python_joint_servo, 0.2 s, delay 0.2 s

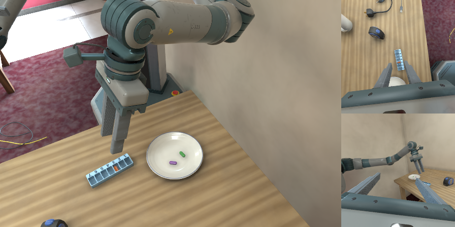R joints 50 18 -16 88 -66 86 -30, 621 -35 240, -19 98 -7, 94 16 -31, 128. L joints 77 42 -54 77 77 -95 168, 759 327 119, 24 -21 -95, -66 -75 -1, 44. Torso joints 584. Camera 1051 568 575, -64 -23 -74, -30 95 -4
right.servo_j([0.874, 0.312, -0.281, 1.535, -1.156, 1.507, -0.530])
right.gripper.move(0.128)
left.servo_j([1.337, 0.727, -0.938, 1.351, 1.338, -1.661, 2.935])
left.gripper.move(0.044)
torso.move(0.584)

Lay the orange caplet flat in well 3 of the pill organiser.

left.servo_j([1.349, 0.728, -0.933, 1.352, 1.344, -1.677, 2.939])
